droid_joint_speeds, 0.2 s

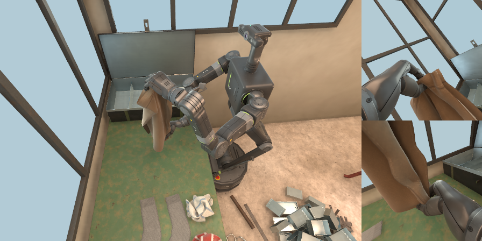R joints 64 -7 -84 85 -4 -83 144, 520 211 990, 53 63 -56, 80 -59 10, 0, tips 14 39 125, 22 51 126, 5 51 126, -12 47 122, -28 49 109. L joints 85 36 -9 81 85 -79 -13, 536 247 1421, 50 -57 -65, -44 48 -76, 4, tips 15 -37 124, 22 -55 126, 10 -57 128, -13 -48 122, -27 -49 109. Torso joints 322. Base. Camera 489 870 1933, -7 -64 -77, -99 11 0

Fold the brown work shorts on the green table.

[0.54, 0.39, -0.09, 0.13, 0.75, 0.19, -0.27, 1.00, 0.000, 0.000, 0.000, 0.000, 0.000, 0.000, 0.000, 0.000, 0.000, 0.000, 0.000, 0.000, 0.000, 0.000, 0.000, 0.06, 0.18, 0.11, -0.36, 0.24, -0.28, -0.37, 1.00, 0.000, 0.000, 0.000, 0.000, 0.000, 0.000, 0.000, 0.000, 0.000, 0.000, 0.000, 0.000, 0.000, 0.000, 0.000, 0.001, 0.000, 0.000, 0.00]
